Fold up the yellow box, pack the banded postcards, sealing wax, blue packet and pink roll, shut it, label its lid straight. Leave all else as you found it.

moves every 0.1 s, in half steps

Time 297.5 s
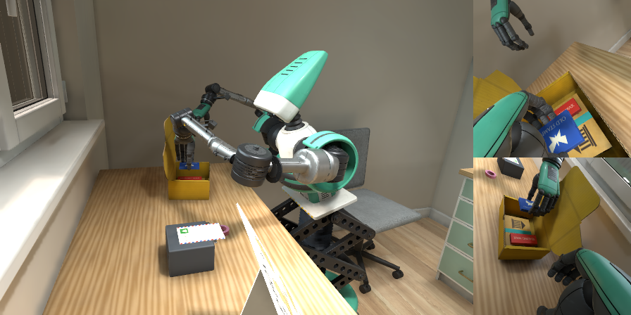C517 R463581582501600500445501416047t515516624i521578625m504578626r488578622l473580610e543559641 L460594513501600499510499400050t515488624i521424625m504424625r488425621l472428609e513565429

L495518517
L500500500501500503500
hold
L500504500
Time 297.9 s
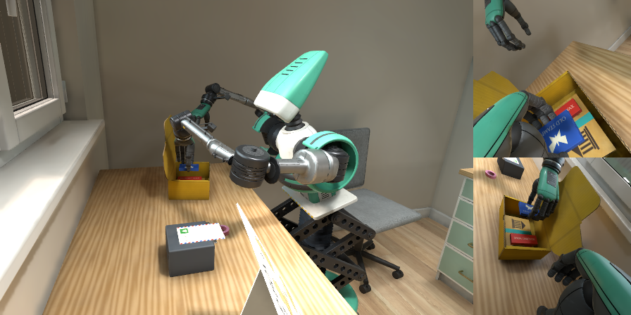C517 R463581582501600500445501416047t515516624i521578625m504578626r488578622l473580610e543559641 L459597515500600500507500400050t515488624i521424625m504424625r488425621l472428609e512566431

L500528500
L500558500
L501582498
L501584498e502536492
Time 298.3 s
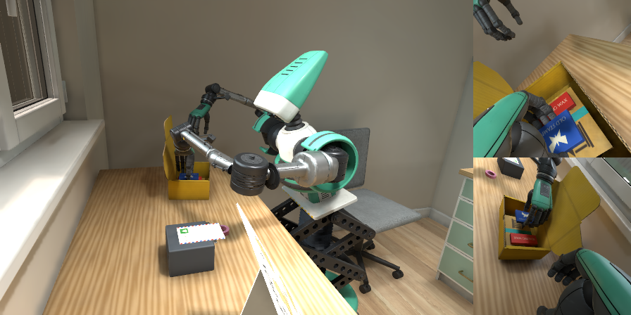C517 R463581582501600500445501416047t515516624i521578625m504578626r488578622l473580610e543559641 L459607515500600500507500400050t515488624i521424625m504424625r488425621l472428609e512571430

L500570500e504526493
L502546501
L502524501
hold
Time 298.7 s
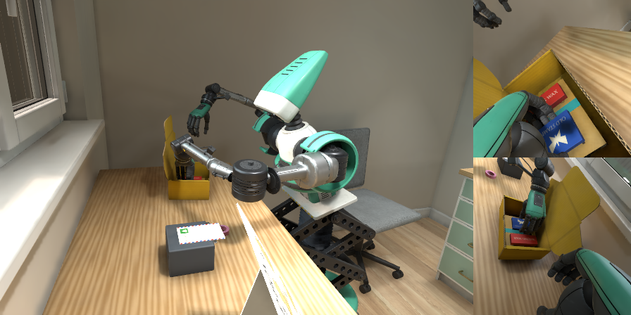C517 R463581582501600500445501416047t515516624i521578625m504578626r488578622l473580610e543559641 L459617515500600500507500400049t515489624i521424625m504424625r488425621l472428609e513576429

hold
Lt499492500i500504500m500502500r500501500
Lt500499500i501500500m500501500r500500501
Lt500501500i500499500m500499500r500499500l500499500
Lt500501500i500498500m500498500r500498500l500498500
Lt500501500i500497500m500497500r500497499l500497500
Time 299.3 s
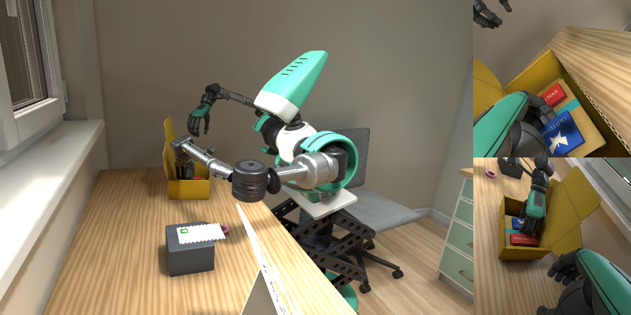C517 R463581582501600500445501416047t515516624i521578625m504578626r488578622l473580610e543559641 L459617515500600500507500400053t515492624i521423625m504423625r488423621l472427609e513576429

L500502500t500502500i500496500m500496500r500497500l500496500
Lt501507500i500487500m500488500r500489500l500487500
Li500484500m500486500l500485499
Lt500502500i500485500m500487500r500492500
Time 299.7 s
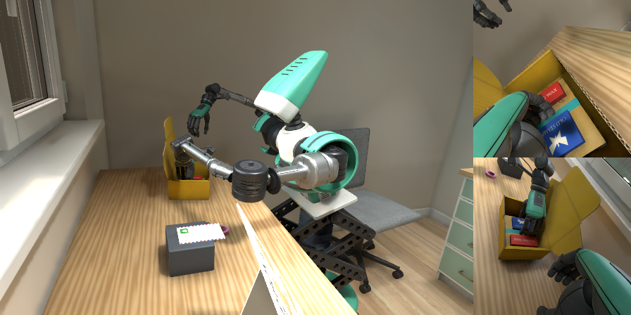C517 R463581582501600500445501416047t515516624i521578625m504578626r488578622l473580610e543559641 L459617515500600500507500400072t515498625i521410625m504412625r488413621l472412609e513576429

Lt500498500i500491499m500491500l501495499
Li500501500
Li500505500
L500492500m500498501
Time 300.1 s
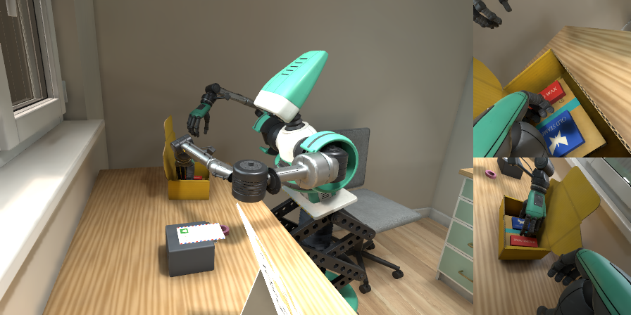C517 R463581582501600500445501416047t515516624i521578625m504578626r488578622l473580610e543559641 L459617515500600500507500400072t515495625i521409625m504407624r488411621l473409608e513576429

L500474500i500503500m500499501
L500452500m500502501
L500434500m500505500
L500424500e498462508
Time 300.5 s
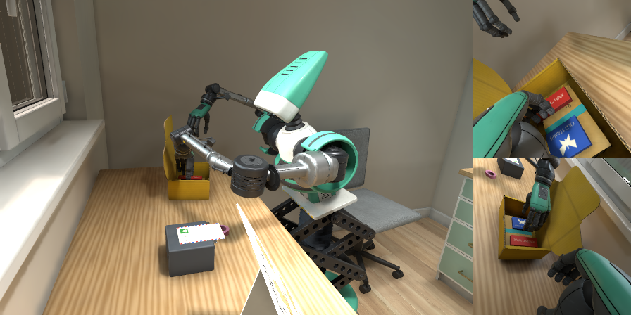C517 R463581582501600500445501416047t515516624i521578625m504578626r488578622l473580610e543559641 L459608515500600500507500400070t515495625i521411625m504409625r488411621l473409608e512573430

L500420500m500503500e497458510
L500436500
L500468500
L500490500
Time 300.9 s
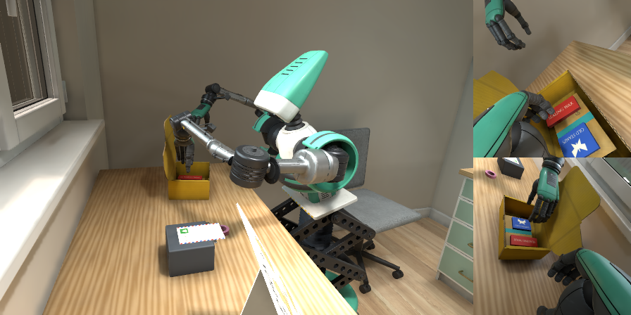C517 R463581582501600500445501416047t515516624i521578625m504578626r488578622l473580610e544559641 L459597515500600500507500400069t515495625i521411625m504411626r488411621l473409608e512566431

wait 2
L502500501
L503494499l500499500
L505462491
L511430476500496500500
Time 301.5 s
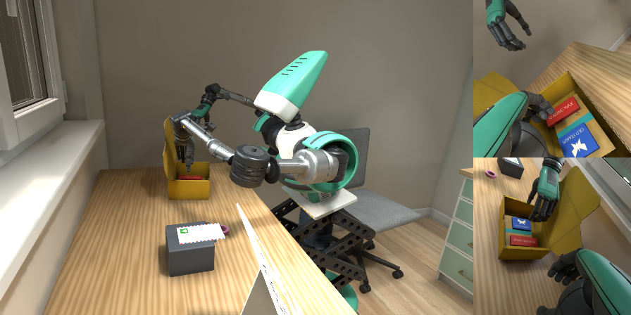C517 R463581582501600500445501416047t515516624i521578625m504578626r488578622l473580610e543559641 L459595515500600500507500400069t515495625i521411625m504411626r488411621l473408608e512565431

L525444447500490500500e529474454
L540482418500486500500e549494421
L548506400501484498500e564510409
L549510396501484498500e571514413
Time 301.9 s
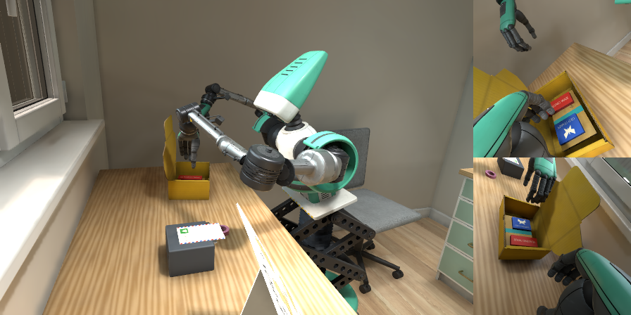C517 R463581582501600500445501416047t515516624i521578625m504578626r488578622l473580610e543559641 L465588503500600500514500401069t515495625i521411625m504411626r488411621l473408608e521563418

L550512398501484498500e577514419
L550514400498486499500e584516425
L548516400498486499500e590516432
L548518400501484498500
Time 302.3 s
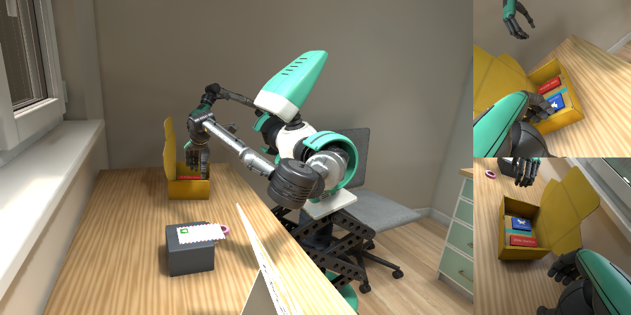C517 R463581582501600500445501416047t515516624i521578625m504578626r488578622l473580610e544559641 L475590482499600499525500403069t515495625i521411625m504411626r488411621l473408608e538566402

L549526402501484498500
L547526402499486497500
L547532403499486497500
L547532403500484500500
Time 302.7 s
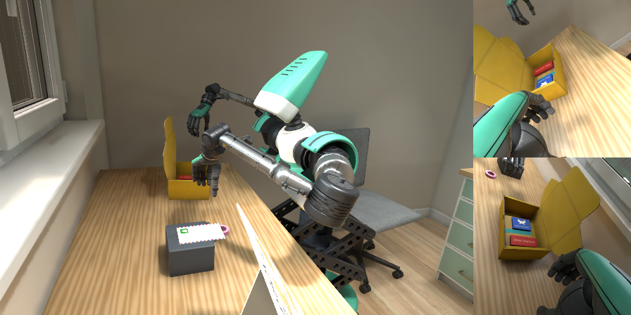C517 R463581582501600500445501416047t515516624i521578625m504578626r488578622l473580610e543559641 L486597460500600500537500407069t515495625i521411625m504411626r488411621l473408608e558571393

L548534404500484500500
L544530411498486499500
L528520444499492497500
L511508478
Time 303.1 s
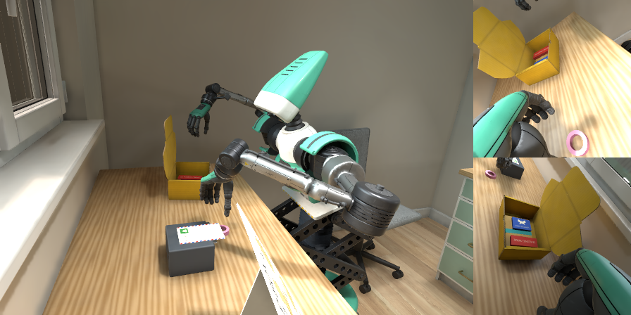C517 R463581582501600500445501416047t515516624i521578625m504578626r488578622l473580610e543559641 L494603443500600500546500411069t515495625i521411625m504411626r488411621l473408608e577573390

hold
hold
L500536500
L502572501
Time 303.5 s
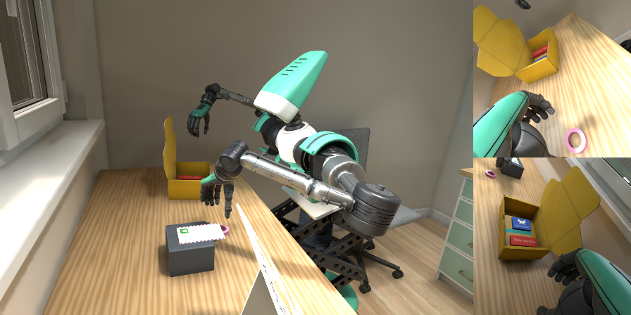C517 R463581582501600500445501416047t515516624i521578625m504578626r488578622l473580610e543559641 L494605443501600500545499411069t515495625i521411625m504411626r488411621l473408608e577573390

L504580501e517506499
L501562503
L499548502
L501542503
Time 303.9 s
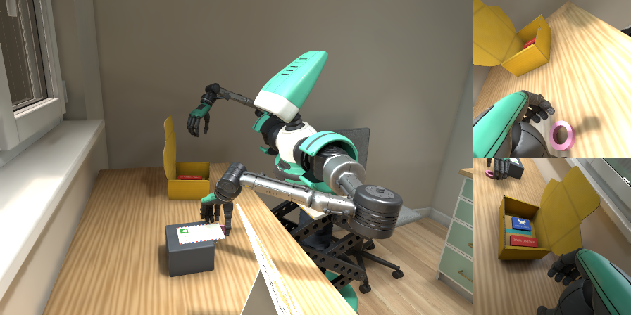C517 R463581582501600500445501416047t515516624i521578625m504578626r488578622l473580610e543559641 L494618443501600500545499411069t515495625i521411625m504411626r488411621l473408608e579575390

L500524500
hold
Lm500499500
hold
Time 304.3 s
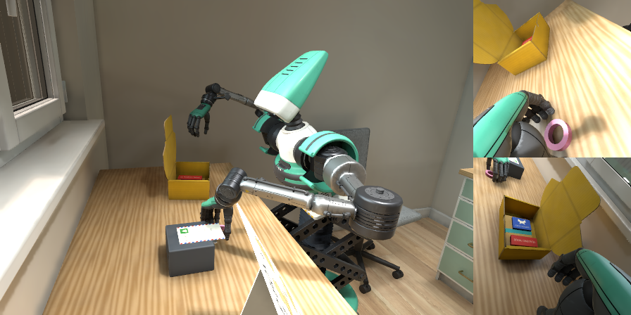C517 R463581582501600500445501416047t515516624i521578625m504578626r488578622l473580610e543559641 L494621443500600500545500411069t515495625i521411625m504411624r488411621l473408608e579575390

Lt500498500i500504500m500503501r500503500l500502501
L503508499t500492500i500509500m500509501r500509500l500508501
L503510499t500489500i500513500m500512501r500512500l500512501
Lt500489500i500513501m500512501r500512500l500511500
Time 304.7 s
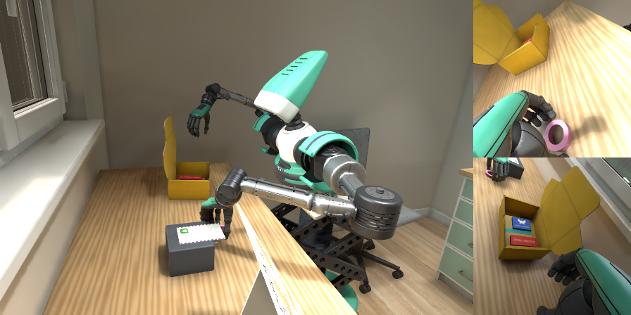C517 R463581582501600500445501416047t515516624i521578625m504578626r488578622l473580610e543559641 L494621443499600500545500411056t515490625i521422625m504416625r488421621l473419610e580575390

L501512496t500489500i500512500m500512500r500512500l500510499
Lt500490500i500512500m500512500r500512500l500510500
Lt500490500i500514500m500512500r500511500l500511500
Lt500489500m500511500r500505500l500505500
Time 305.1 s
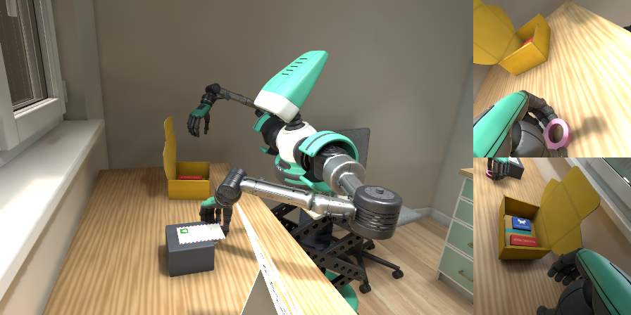C517 R463581583501600500445501416047t515516624i521578625m504578626r488578622l473580610e543559641 L494621444500600501545501411040t515482625i521425627m504429626r488434622l473431609e579575390

Lt500498499i500505498m500500499r500499500
L504510495t501491498i499507497m500500498r500498500
L504484495t501486497i499510497m500501498
L501448496t501486497i499511498m500504499
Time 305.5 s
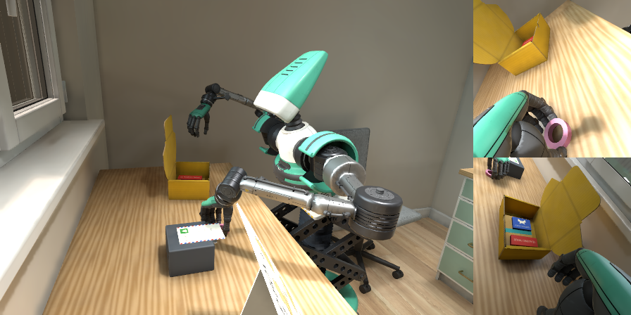C517 R463581582501600500446501416047t515516624i521578625m504578626r488578622l473580610e543559641 L494619443501600500546500411038t515481624i521426626m504428625r488434622l473432609e579575390

L498408499t501485497i500512498m500505499r500501500l500501500
L499390502
L499384504
L495390511
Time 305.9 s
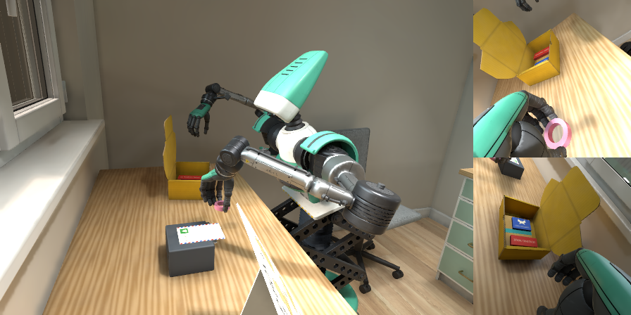C517 R463581582501600500445501416047t515516624i521578625m504578626r488578622l473580610e543559641 L494597443500600500545499411038t515481624i522427626m504429625r488435622l473433609e577572390

L479420542e444478504
L462454574500498500500e426478509
L453478597e411478517
L450490602
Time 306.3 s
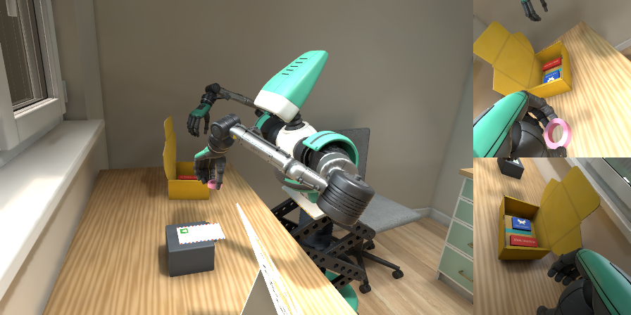C517 R463581582501600500445501416047t515516624i521578625m504578626r488578622l473580610e544559641 L487588458501600499546499411038t515481624i522427626m504429625r488435622l473433609e562568392

L449496604
L449498604500498500500
L451502604e412486542
L451506604e416482549
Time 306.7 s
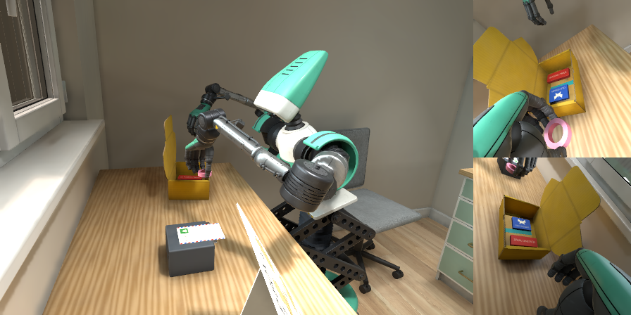C517 R463581582501600501445501416047t515516624i521578625m504578626r488578622l473580610e544559641 L476588479502600499547499412038t515481624i522427626m504429625r488435622l473433609e543565399

L450514602501498503500e420486555
L450520602e422488562
L450526600501498503500
L450528600
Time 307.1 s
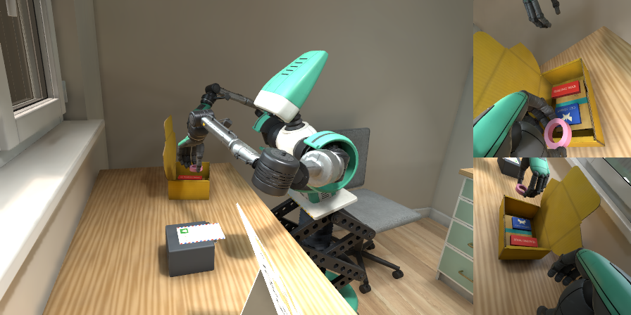C517 R463581582501600500445501416047t515516624i521578625m504578626r488578622l473580610e543559641 L466592500501600499548499412038t515481624i522427626m504429625r488435622l473433609e527562412

L450530600501498503500
L454528595e443500577
L471518560
L489508524
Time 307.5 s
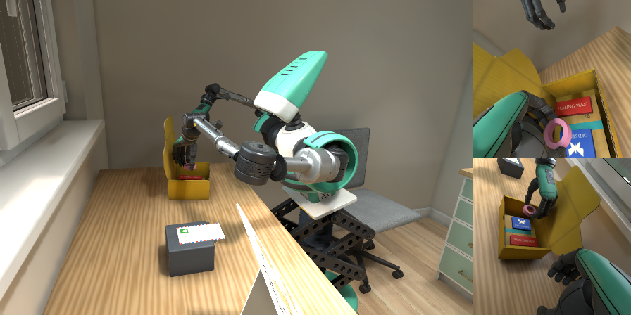C517 R463581582501600500445501416047t515516624i521578625m504578626r488578622l473580610e543559641 L459596516501600499548499412038t515481624i522427626m504429625r488435622l473433609e516562426

L498500499t503486498i499512498
hold
hold
hold
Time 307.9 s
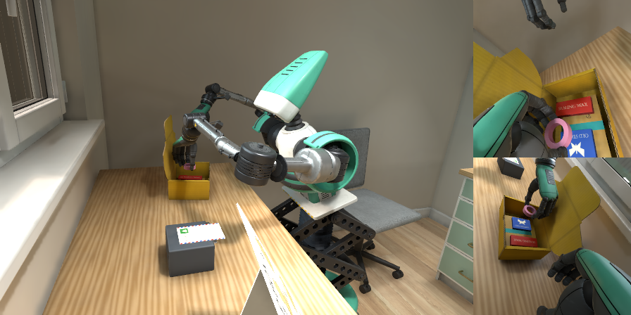C517 R463581582501600500445501416047t515516624i521578625m504578626r488578622l473580610e543559641 L459596516500600500548500412038t516481625i521427626m504430625r488435622l473433609e516563426

L501500498t501485497i499511498
hold
L501500498
hold
hold
